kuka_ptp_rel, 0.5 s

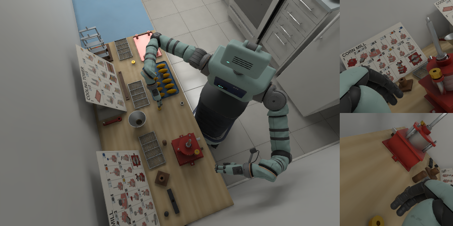R joints -12 85 32 127 125 -72 -4, 391 -332 72, 1 0 -100, 59 80 0, 40, tips 13 13 104, 18 65 105, 3 65 106. L joints 59 48 -2 106 114 -101 43, 549 161 182, -5 -42 -91, -74 62 -25, 32, tips 13 -17 105, 18 -62 105, 3 -61 105. Torso joints 147. Base. Camera 743 22 1047, -31 -24 -92, -55 83 -3

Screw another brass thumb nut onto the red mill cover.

R: PTP_REL {A1 4.22, A2 1.82, A3 -8.42, A4 -1.13, A5 -2.72, A6 4.96, A7 -2.19}
R: GRIP(39.9)
L: PTP_REL {A1 -0.04, A2 -0.06, A3 0.02, A4 -0.14, A5 -0.03, A6 0.00, A7 -0.16}
L: GRIP(31.7)
